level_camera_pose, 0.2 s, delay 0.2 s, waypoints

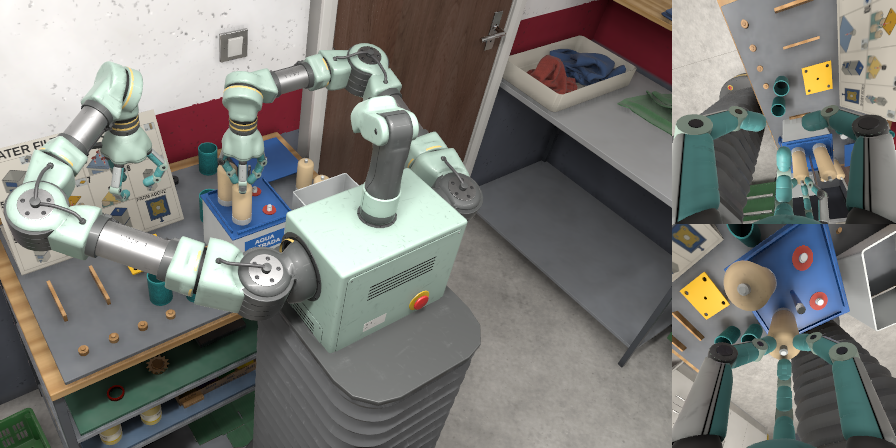R -108 978 1153, 0 100 0, 91 0 -42, 25, tips 0 -19 146, 19 9 146, -18 11 146. L -319 907 1023, 0 100 0, -76 0 65, 43, tips 0 30 132, 26 -15 132, -26 -15 132. Base. Camera 2065, 7 68 73, 99 -11 0
R473744538500600500591500458025t500500500i500500500m500500500 L420727506500600500424500565043t500500500i500500500m500500500 B500500500

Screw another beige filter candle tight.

R473745538500600500514500401011t500503498i493497497m507496497 L420727506500600500425500566043 B501499500
